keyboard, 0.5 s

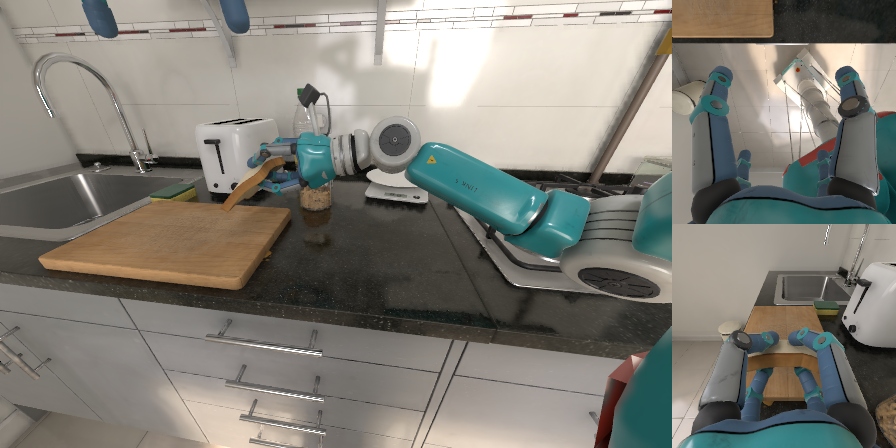R -124 104 377, -97 19 14, 23 69 68, 18, tips 0 -17 123, 16 0 123, 0 15 123, -16 0 122. L -126 -49 159, 0 100 0, 80 0 60, 126, tips 0 73 123, 73 0 123, 0 -73 123, -73 0 123. Camera 255, 0 48 88, 100 0 0

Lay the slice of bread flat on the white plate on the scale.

R> d54 w21 e8 x1
